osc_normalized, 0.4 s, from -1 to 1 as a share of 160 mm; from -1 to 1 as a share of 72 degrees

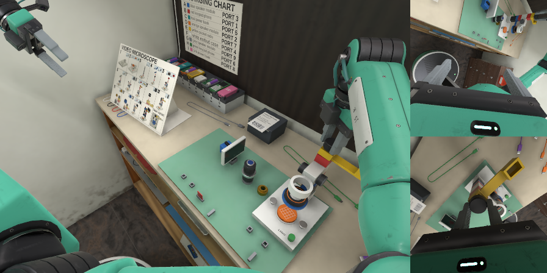R 604 -524 272, 4 -2 -100, -79 -61 -1, 33. L 405 145 406, 13 -64 -76, -17 -77 62, 110. Camera 132 -470 651, 62 39 -68, 52 -86 -3

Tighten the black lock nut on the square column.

[0.011, -0.001, 0.000, 0.011, 0.008, -0.649, 0.49, 0.000, 0.002, 0.000, 0.000, 0.000, 0.000, -1.00]
